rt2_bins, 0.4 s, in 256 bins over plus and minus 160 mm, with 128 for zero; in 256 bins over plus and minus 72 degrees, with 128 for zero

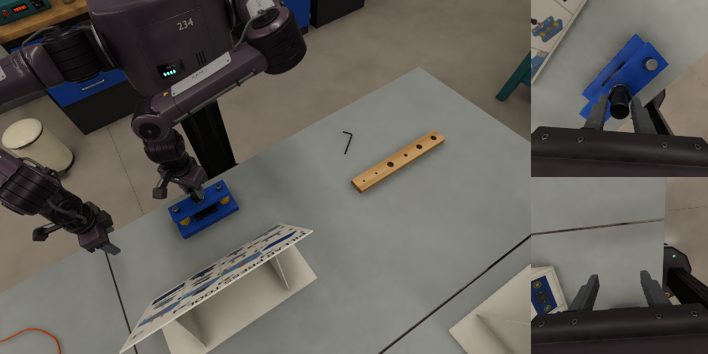R 360 -368 123, 0 0 -100, -100 -8 0, 60. L 340 -118 145, 0 1 -100, -73 -68 -1, 33. Base. Camera 817 -53 856, -51 16 -85, 43 90 -9

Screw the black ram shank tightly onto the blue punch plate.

0 128 128 128 128 128 128 116 128 128 128 128 128 93 255 128 128 128
